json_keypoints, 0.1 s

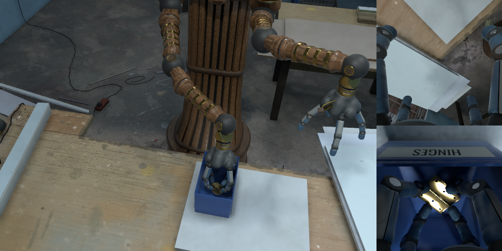R 903 157 54, 31 0 -95, 68 70 22, 57, tips 0 -37 177, 31 -1 179, 1 39 177, -35 -2 179. L 807 549 359, 0 -1 -100, 0 -100 1, 195, tips 0 110 179, 110 0 179, 0 -110 179, -110 0 179. Camera 1921 216 1298, -73 -14 -67, -20 98 2
{"right": {"points": [865.3, 157.4, 168.3, 876.4, 130.1, 45.7, 928.7, 184.2, 62.7], "thumb": [0.0, -37.5, 176.9], "index": [31.3, -1.1, 178.6], "middle": [0.5, 39.2, 177.1], "ring": [-34.9, -1.6, 178.7]}, "left": {"points": [806.2, 549.7, 478.9, 806.6, 441.3, 359.5, 806.8, 656.7, 358.3], "thumb": [0.0, 109.8, 178.8], "index": [109.7, 0.0, 178.8], "middle": [0.0, -109.7, 178.8], "ring": [-109.8, 0.0, 178.8]}}

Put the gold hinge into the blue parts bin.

{"right": {"points": [865.3, 157.4, 168.6, 872.4, 125.9, 44.8, 932.8, 188.5, 64.4], "thumb": [0.0, -44.7, 178.9], "index": [45.9, 0.1, 179.0], "middle": [0.0, 45.0, 179.0], "ring": [-45.7, 0.2, 179.0]}, "left": {"points": [806.4, 549.6, 478.9, 806.7, 441.1, 359.6, 807.0, 656.5, 358.2]}}
